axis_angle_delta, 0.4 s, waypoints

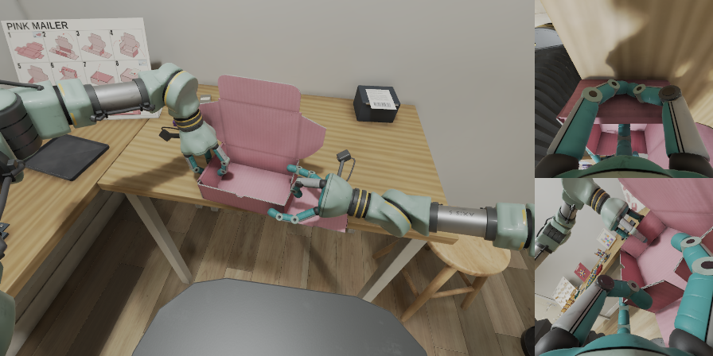R 481 33 896, 22 98 -3, 14 -6 -99, 98, tips 0 28 101, 69 34 144, -58 33 147. L 551 222 833, -1 -17 -99, 93 37 -7, 10, tips 0 11 142, 6 4 144, -19 -10 145. Base. Head 8 48. Camera 100 11 1338, 66 9 -75, 14 -99 0

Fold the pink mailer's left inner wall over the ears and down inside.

right position: 0.2 0.0 -0.3; rotation: -0.94 0.19 -0.29 0.4; gripper: 9.0; thumb: 0.0 -0.1 -0.4; index: -1.5 1.0 0.5; middle: 0.4 -0.3 0.0
left position: -0.2 -0.1 -1.1; rotation: 0.81 0.56 -0.16 0.8; gripper: 1.4; thumb: 0.0 -1.5 -0.9; index: -3.0 1.0 -2.4; middle: 3.1 1.6 -2.0
base: 0.0 0.0 0.0
head: 0.8 -0.2
